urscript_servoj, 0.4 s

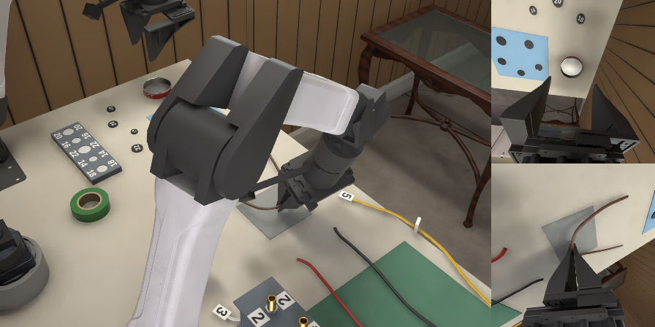R joints 13 23 102 45 68 19, 391 -142 25, 7 41 -91, 5 91 41, 3. L joints 1 21 80 76 90 -1, 396 296 113, 5 1 -100, 4 100 1, 75. Camera -7 -577 649, 45 59 -67, 79 -61 -1
servoj([0.2307, 0.4081, 1.7780, 0.7794, 1.1824, 0.3319]) # right
rq_move(245) # right
servoj([0.0177, 0.3747, 1.4016, 1.3182, 1.5769, -0.0254]) # left
rq_move(0) # left

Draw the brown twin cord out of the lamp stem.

servoj([0.2293, 0.4100, 1.7779, 0.7794, 1.1824, 0.3305]) # right
rq_move(170) # right
